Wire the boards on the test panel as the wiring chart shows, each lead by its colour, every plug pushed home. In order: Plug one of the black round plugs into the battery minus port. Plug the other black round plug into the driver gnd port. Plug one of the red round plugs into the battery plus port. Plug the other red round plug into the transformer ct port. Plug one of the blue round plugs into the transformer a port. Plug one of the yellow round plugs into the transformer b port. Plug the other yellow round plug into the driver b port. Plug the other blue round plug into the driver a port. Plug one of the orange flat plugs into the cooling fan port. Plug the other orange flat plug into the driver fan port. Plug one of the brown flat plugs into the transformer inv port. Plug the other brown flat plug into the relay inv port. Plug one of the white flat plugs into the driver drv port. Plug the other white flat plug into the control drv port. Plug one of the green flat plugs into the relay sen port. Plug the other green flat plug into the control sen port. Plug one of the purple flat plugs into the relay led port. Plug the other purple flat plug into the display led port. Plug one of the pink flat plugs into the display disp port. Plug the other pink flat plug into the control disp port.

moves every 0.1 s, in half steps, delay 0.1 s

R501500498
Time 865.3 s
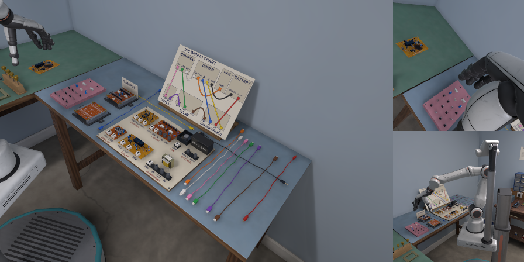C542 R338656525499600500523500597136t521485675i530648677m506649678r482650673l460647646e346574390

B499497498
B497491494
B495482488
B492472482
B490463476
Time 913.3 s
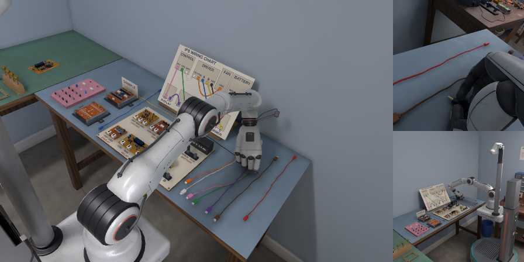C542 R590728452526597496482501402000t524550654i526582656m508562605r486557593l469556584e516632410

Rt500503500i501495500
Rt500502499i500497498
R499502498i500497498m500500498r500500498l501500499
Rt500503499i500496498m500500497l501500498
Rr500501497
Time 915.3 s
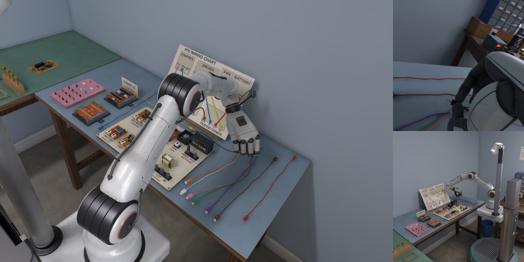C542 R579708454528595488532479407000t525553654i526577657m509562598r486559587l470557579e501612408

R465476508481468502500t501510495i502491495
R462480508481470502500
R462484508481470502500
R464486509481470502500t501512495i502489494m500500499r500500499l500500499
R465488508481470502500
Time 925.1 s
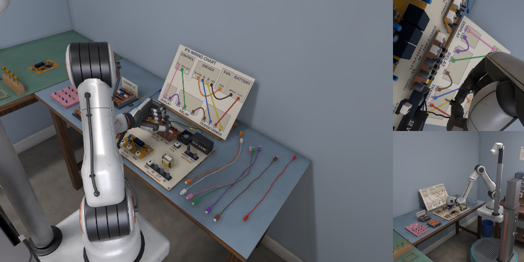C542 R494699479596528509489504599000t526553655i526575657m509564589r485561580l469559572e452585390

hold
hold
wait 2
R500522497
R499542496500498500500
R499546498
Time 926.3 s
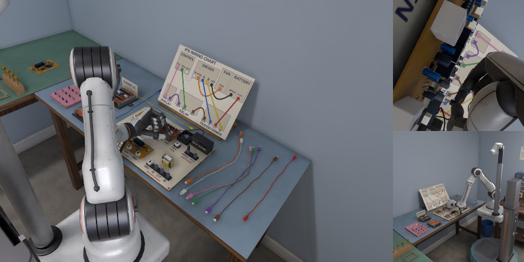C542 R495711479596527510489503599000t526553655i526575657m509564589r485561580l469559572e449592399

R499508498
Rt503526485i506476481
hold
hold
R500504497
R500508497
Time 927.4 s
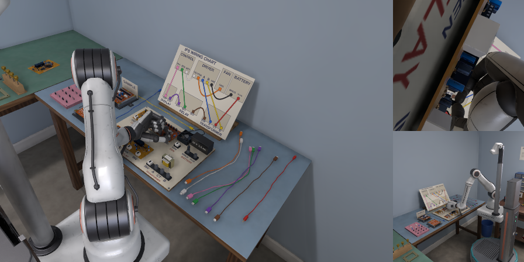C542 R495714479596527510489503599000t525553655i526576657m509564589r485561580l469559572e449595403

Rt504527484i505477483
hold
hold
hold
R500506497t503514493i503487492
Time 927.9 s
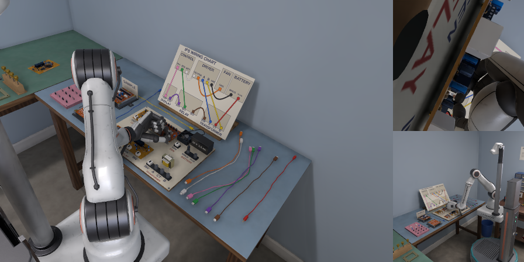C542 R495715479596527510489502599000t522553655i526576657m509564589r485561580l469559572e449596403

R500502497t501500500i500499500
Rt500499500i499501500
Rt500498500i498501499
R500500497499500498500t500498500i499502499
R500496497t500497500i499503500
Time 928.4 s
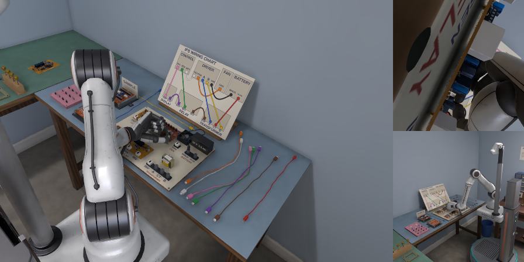C542 R494715479596527510488503599000t522552655i527577658m509564589r485561580l469559572e448596403

R490490498t501492500i498511500m500499506r500499502l501498505
R481482495t502495499i499509499m500499508r500497509l501498504
R475470495501500502500m500499508r500499507l501498508
R475462495i500501500m499500508r500499504
R473450496t500501500m499499508r500500503l501500503
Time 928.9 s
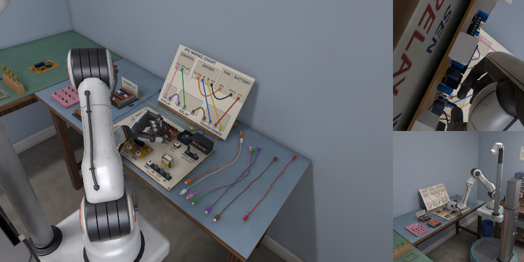C542 R491712478596527511488503599008t524546655i525588656m509563596r486558587l469556577e447594400

R473446496i500499500m500499505r500500503l501500502
R485464497m500500503r500500503l500500502
Rm500500502r500500503l500500502
R502500499l500500502
Rr500499502l501500502
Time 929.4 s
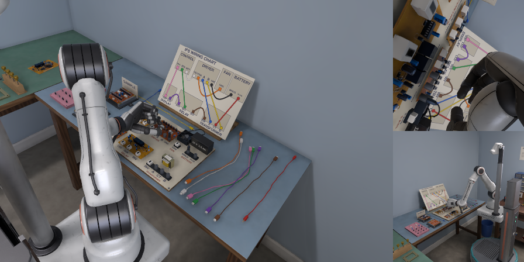C542 R486702478596527511488503599007t524546655i525588657m509562604r486558591l469556582e447588392

Rr500499502
Rl501499501
R514486499508506504500
R539462497518514509500
R556446496524520514500
R563444495525522515500
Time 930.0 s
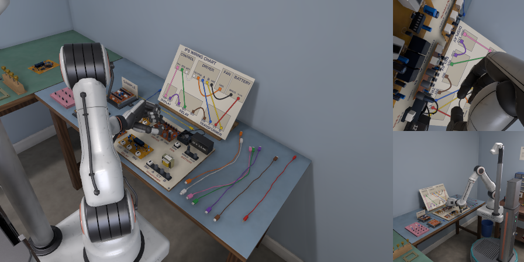C542 R491698477595531506495494600007t524546655i525588657m509561605r486557594l470555585e450585389

R566448495527522514500
R569458496527522514500
R574466496529524513500
R577476497527524511500
R579484495526522513500
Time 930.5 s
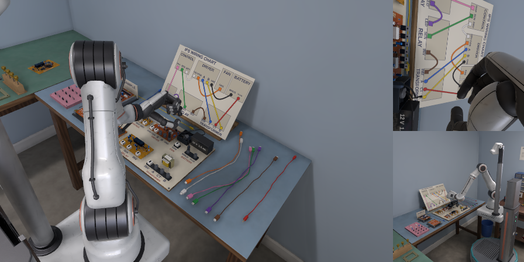C542 R509687476590544496519471594007t524546655i525588657m509561605r486557594l470555585e458582385

R580490494526522513500
R580496494526522513500
R581500496526522513500
R583498497529522513500
R580498494529522513500
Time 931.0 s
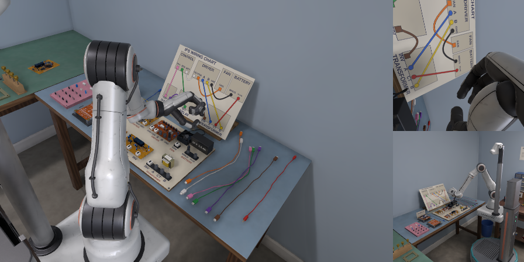C542 R529686475582556490540455580007t524546655i525588657m509561605r486557594l470555585e464582386

R580498494526522513500
R580500494526522513500
R580500494526522513500
R580498494526522513500
R583498494527522514500
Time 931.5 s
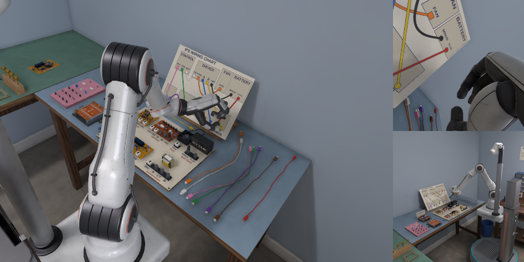C542 R550687474572569489562445556007t524546655i525588657m509561605r486557594l470555585e473584388

R580498494527522514500
R580498494529522513500
R579500495527522511500
R580500494526522513500
R582498493527522514500
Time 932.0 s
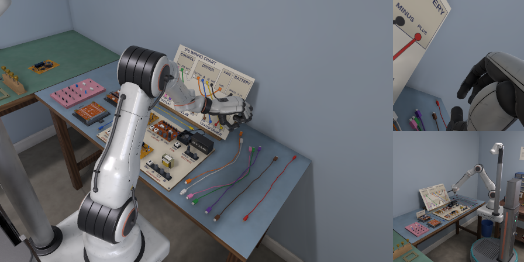C542 R572688473560580494578444526007t524546655i525588657m509561605r486557594l470555585e481586390

R582498493527522514500
R580498494526522513500
R579502495526522513500
R579504495529522513500
R577510494526522513500
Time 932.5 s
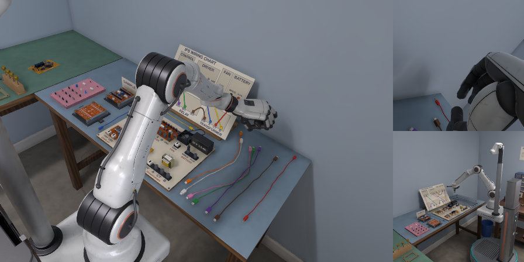C542 R593688472547588503588453495007t524546655i525588657m509561605r486557594l470555585e491591391

R576518495526522513500
R571528496526522513500
R569538496527522511500
R563546495527522511500
R559552496527522514500
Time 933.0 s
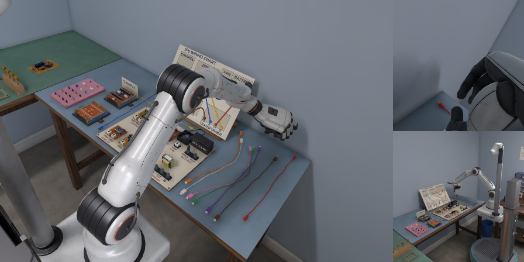C542 R613695472538591516589469466007t524546655i525588657m509561605r486557594l470555585e503599395

R554556497527522514500
R553558495526522513500
R549562496526522513500
R542564497526522513500
R527550496520516509500
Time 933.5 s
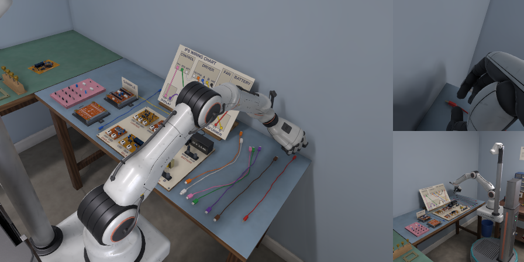C542 R628710472531590532582492443007t524546655i525588657m509561605r486557594l470555585e516613398

R510522497
hold
R496496501500500500500
hold
hold
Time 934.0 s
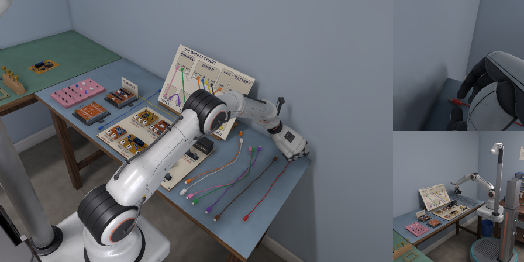C542 R632717472529588538577502436007t524546655i525588657m509561605r486557594l470555585e519618399

R518516490
R533532483499502498500
R532540482
R516532492
R508526494
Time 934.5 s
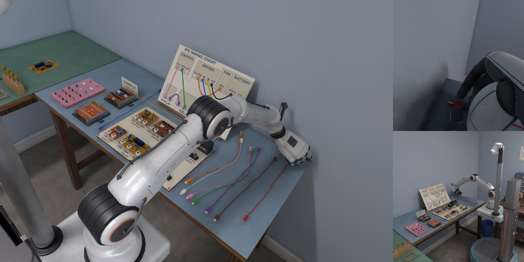C542 R637723470530588537577501436007t524546655i525588657m509561605r486557594l470555585e523624399

R500522497
R499512498
hold
hold
Rt500504500i500495500
hold
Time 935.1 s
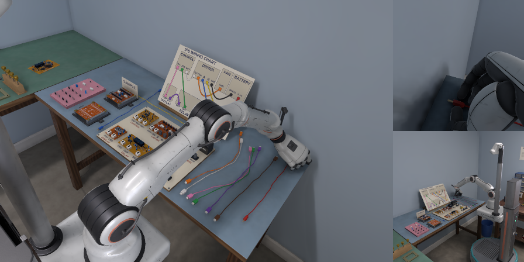C542 R638727469530588537577501436006t524547654i525587656m509561605r486557594l470555585e524626400

Ri500495500
Rt500503500i501495500
hold
Rt500503500i501495500
Ri500495500
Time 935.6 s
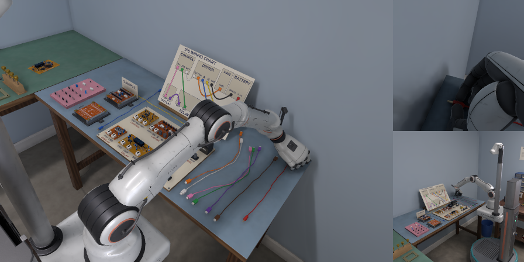C542 R638727470530588537577501436000t525551654i526580657m509561605r486557594l470555585e524627400

Rt499499501i499500500
Rt500502499i500497498m500501499r500500499l500501499
Rt500504498i501496498m500501498r500500498l500501498
Rm500500497r500500497l500501497
hold
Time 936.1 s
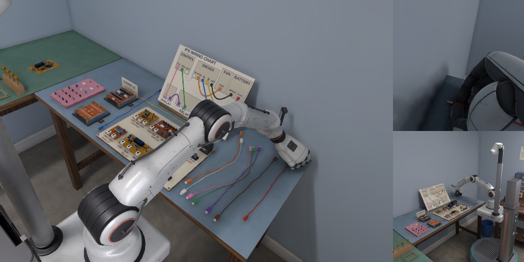C542 R638727470530588537577501436000t525552654i526578656m509562604r486557593l470556584e524627400

Rm500500498r500500498
Rt500505498i501495498m500500498l501500499
Rr500501498l501500499
hold
Rt500507497i500494497m500500499l500500499
R499492498
R499482498t500508497i501493497m500500498r500500499l500500499
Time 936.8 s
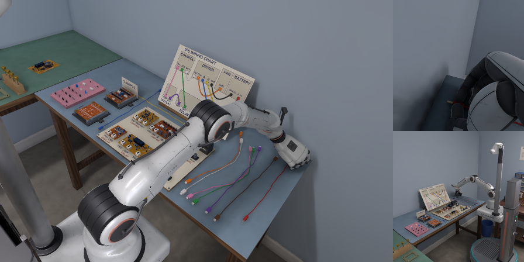C542 R638727470530588537577501436000t525552654i526577656m509562600r486558589l470556580e524627400

R493468498501504504500t501509496i502492496
R484458500503510510500t501509496m500500497r500501498l501501498
R473450501505514519500t501510495i501491495m500501496r500501497l501501497
R460448502507518525500i501490495r500501496
R452450501508522529500t501511495l500500498
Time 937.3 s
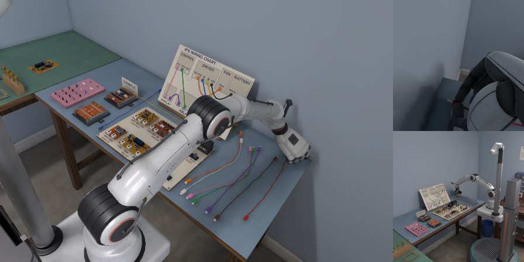C542 R633717470523590538569512428000t525553654i526577657m509563595r486559585l470557577e522621399

R444456501510522531500i502489494
R443460503510520531500t501512495
R440460502508520532500t502513494r499500500
R440458502508522532500i503488493
R440460502510522531500t502514493i503487493
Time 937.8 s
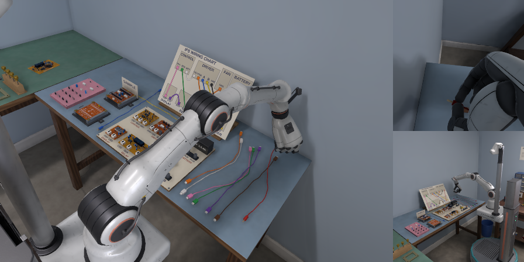C542 R618707471508590542549533419000t525553654i526577657m509563595r486559584l469557576e520618398

R442464501510520531500i502487492
R442462501510520531500
R440460500508520532500t502515492i502485491
R440460500508522532500
R442464501510522531500t502517491r500501500
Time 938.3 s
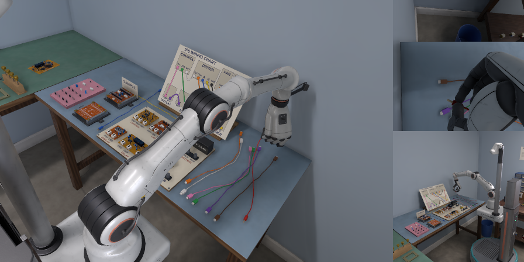C542 R600695473493586550517551416000t524553654i526577657m509563595r486559584l469557576e519615396

R442462501510520531500
R440462500510520531500t503518491i504484490m500500499r500501499l501501499
R439460501510520531500
R439462501508520532500t503519490i504482489m500500499
R440462500508522532500
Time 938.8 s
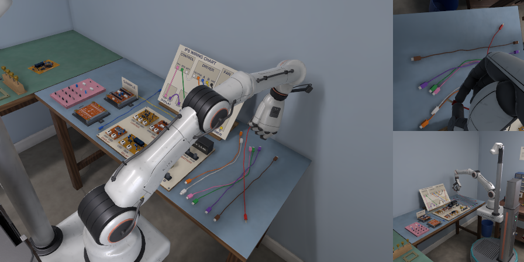C542 R584685474482578560486559420000t524554655i526577657m509563594r486560583l470558575e519610392

R439466498510522531500t503520489m500500499r500500499l500500499
R438468496510520531500i504481488
R435474493510520531500t503521488m500500499r500501499
R436484488510520531500i504480487m500500499
R432494483510522531500t503522487r500501499
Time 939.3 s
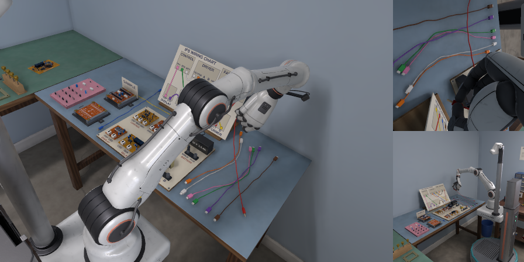C542 R569677475477567570457558430000t524554655i527577657m509563593r486560582l469558575e516603387

R433504477510522531500t504522487i504479486m500501499
R433514475510520531500
R438522471510520531500t504523486i504478485m500501499r499500499l501501499
R443526471510520531500
R442528470508520532500t504524486i505477485m500500499
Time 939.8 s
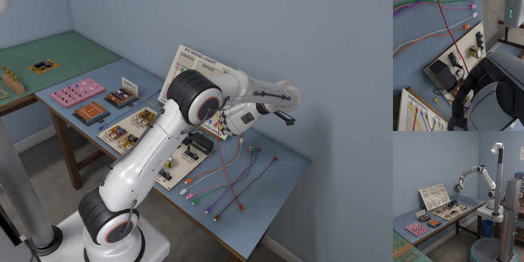C542 R550681469476552582427547449000t525554654i526577657m509564591r485560581l469559574e509591377

R442530470508520529500t504525485i505477484m500500499r500501499l500500499
R440530471508520529500
R439530470510520531500t504526484i505476483m500500499r500501499
R443528471510520531500
R442532470508520529500i506474483m500500499r500500499
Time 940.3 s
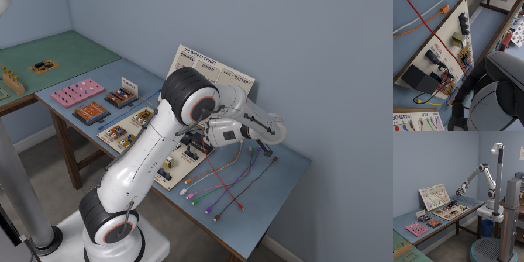C542 R535688462481538591409527470000t525554654i527577657m509564590r486561580l469559573e507587371

R446532472508520529500
R449538475508520529500
R457546479508520529500
R473540486508516522500
R489518493t504526485i506476483l500501499
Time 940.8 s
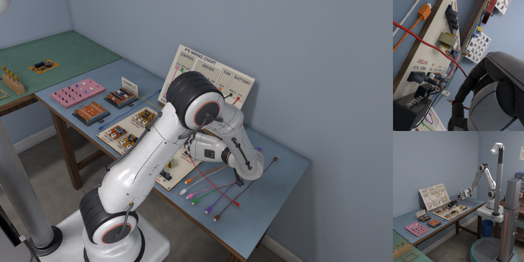C542 R524698457490528596401505488000t524554655i526576657m509564589r486561580l469559573e510589370

R497502497i506475483
Rt504527484i506474482
Rt503524487i505477485m500501499r500501499
Rt503520489i504481488m500501497r500502498l500501498
Rt502516492i503485491r499501497
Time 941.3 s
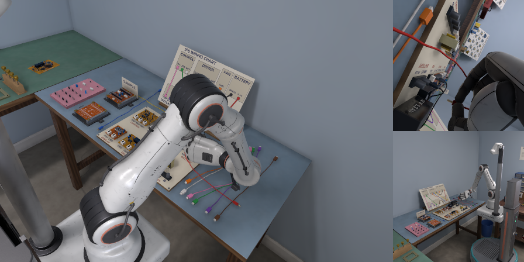C542 R523699457491527596401504489000t524554655i526576657m509564589r486561579l468560572e512590371

R496498498t502513493i503487492m500500499r499501499l501500499
Rm500500501r500500501l501499501
R497500500
hold
hold
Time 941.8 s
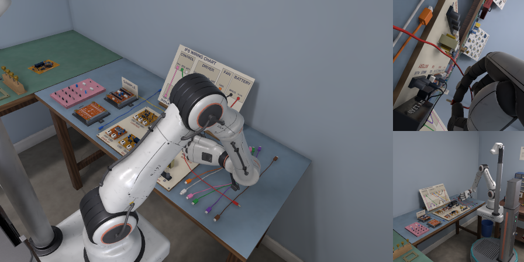C542 R523699457491527596401504489000t525554655i530576657m509565587r486562578l468560571e512590371

R506502492488494494500m500499501r500499500l501500501
R516508487476488486500
R520510486472486484500t501515492i499485491
R518510488470486486500
R517510486469486484500t502518491i500483490
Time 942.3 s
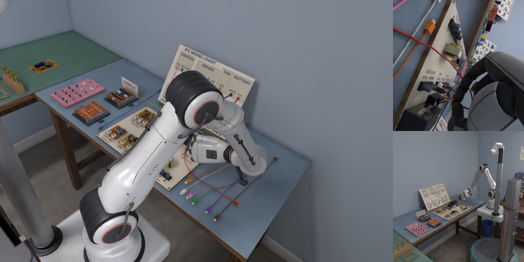C542 R526702454485546588403510478000t524554655i529576657m509564588r486561579l469560572e509588371

R517510486470486483500t503520489i502480487
R518510488472486484500t503523487i502478485
R520510486470486483500t503522488i503478486
R518510488470486483500t504523487i504478485
R518510488472488484500t504525485i505476483
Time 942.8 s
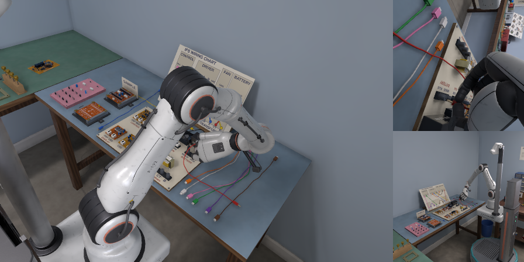C542 R531706450483568571408516463000t524554655i527577658m509564588r486561579l469560572e506588373

R518512488470488486500t505527484i506473481
R517512486470486486500
R516510487472486484500
R517510486470486483500
R517510486470486483500
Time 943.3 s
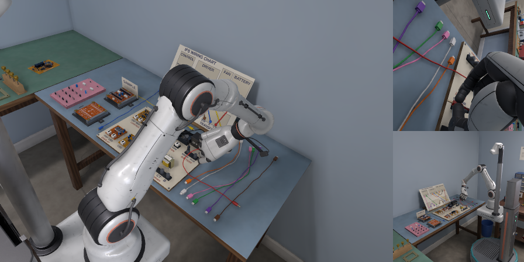C542 R536711446487586549416516448000t523554655i526577658m509564588r486561579l469560572e505590378

R518510488470486483500
R517510486469488484500
R516510487470488486500
R517508486472486484500
R519508485472486484500
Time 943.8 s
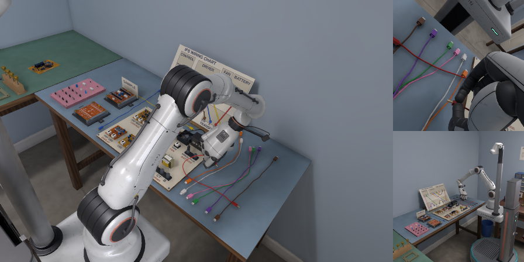C542 R542714441496598521426511433000t523554655i526577658m509564588r486561579l469560572e505594387

R516510487472486484500
R515514490472486484500
R512520490472488484500
R508526491476490486500
R505532493485494491500t504526485i506475482
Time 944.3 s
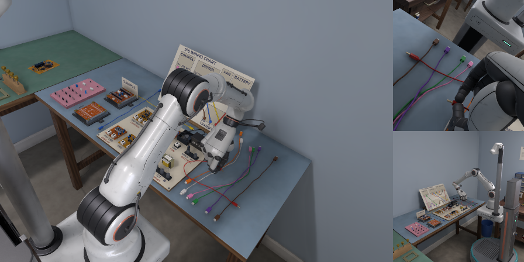C542 R547719437508600496436502423000t523554655i526576658m509564588r486561579l469560572e505602396

R503534495t503522488i505478485m500501499r499501499l500500499
R503530495t502517491i504482488m500501497r499502498l500501498
R499522496t502514492i503485490m500501498
R499512498t502514493m499500500r500500499l501500500
Rt501513493i501486491m500499502r500499501l501499501
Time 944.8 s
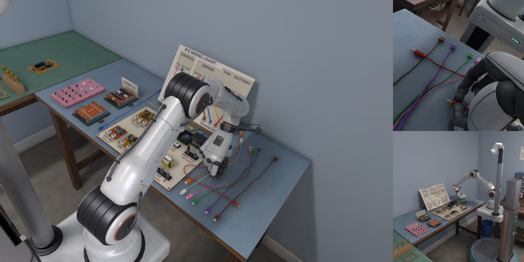C542 R548727435511599491438500422000t524554655i530576658m509565586r485562577l468561570e507607401

Ri497488493
Rl501499501
Rt504514494i502486492m500500501
Rt503510496i502489494
Rt501503499i501496498
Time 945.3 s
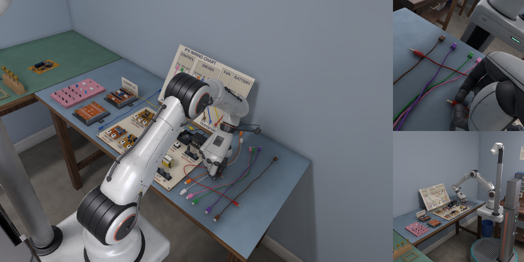C542 R548727436511599492438500422000t521553655i526577658m509564588r486561579l468559571e507607401

Rt500499500i501500500m500500499l500501500
Rt500499500i500501500m500500499
Rt500498500i500502500
Rt500497499i499503499
Rt501494499i499507499m500499503r500499502l500499501
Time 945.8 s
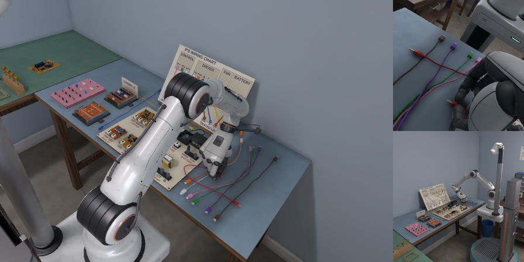C542 R548727436511599492438500422000t521551655i527578658m509564588r486561579l468560571e507607401

Rt502493499i499509499m500498509l501499504
Rt502495500m500497511r500497509l501498506
Rt502499500m500498510r500498506l502497508
Rm499500508r500498509l501499504
Rt501502500m499501506r500499507l502497505
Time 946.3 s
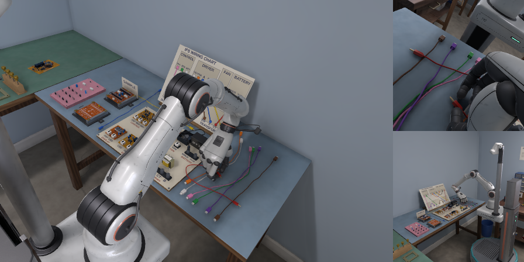C542 R548727436511599492438500422008t524545654i525588657m509561602r486558588l469557580e507607401

Rm500501503r500498505l501498504
Rm500501502r500500503
R500496497l500500502
R500486497
R500476500
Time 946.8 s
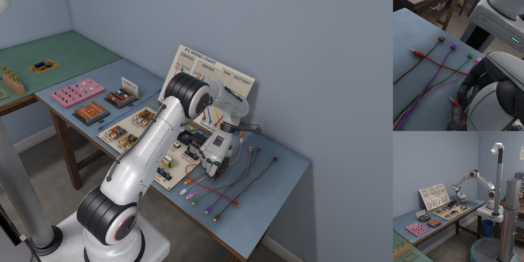C542 R548726436511599492438500422007t524546654i525588657m509562605r486557594l470555584e507607401

R502468506
R504468512
R508468522
R511470530
R506482521
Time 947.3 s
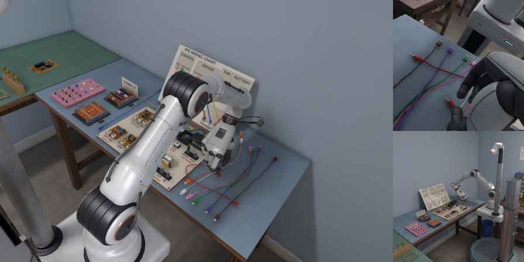C542 R550717440511599492438500422007t524546654i525588657m509562605r486557594l470555584e506607401

R502494506
hold
hold
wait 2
R496506493503512500500
R494512487505526503500
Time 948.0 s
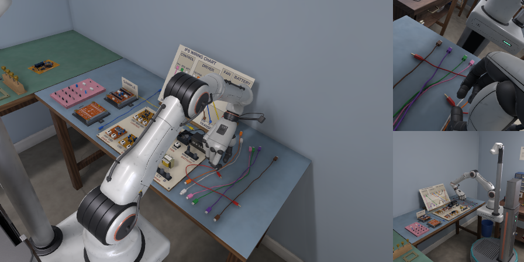C542 R550717441511599492438500422007t524546654i525588657m509562605r486557594l470555584e506607401

R495516484507534505500
R495518484507534505500
R494520487505532503500
R497520490505532503500
R498522491504524505500
